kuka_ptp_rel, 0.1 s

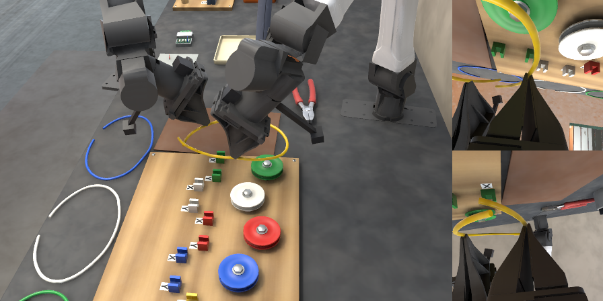R joints 30 11 108 60 38 -89, 279 -51 80, -39 68 -61, -87 -49 2, 2. L joints 34 9 110 32 62 -39, 350 35 75, 9 -62 -78, 99 15 -1, 2. Camera 917 211 588, -72 -25 -65, -28 96 -5

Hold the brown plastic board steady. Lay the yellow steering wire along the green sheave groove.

R: PTP_REL {A1 -0.01, A2 1.85, A3 -1.23, A4 -0.77, A5 0.02, A6 0.17}
R: GRIP(0.0)
L: PTP_REL {A1 -1.15, A2 0.72, A3 -0.04, A4 -0.05, A5 -0.78, A6 -1.43}
L: GRIP(0.0)
